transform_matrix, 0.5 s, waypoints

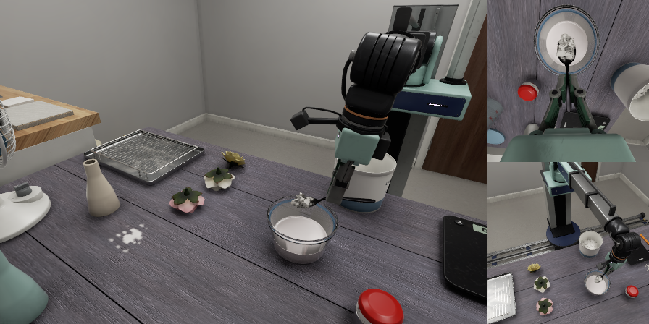R 890 -16 151, 3 -13 -99, -97 -26 0, 6. Camera 1318 62 442, -74 -47 -49, -54 84 -1
matrix: 0.255 -0.967 0.031 0.890 -0.958 -0.256 -0.128 -0.016 0.132 0.003 -0.991 0.151; gripper: 0.006

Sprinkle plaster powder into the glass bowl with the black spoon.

matrix: 0.248 -0.966 -0.070 0.894 -0.934 -0.258 0.249 -0.031 -0.258 0.004 -0.966 0.149; gripper: 0.000
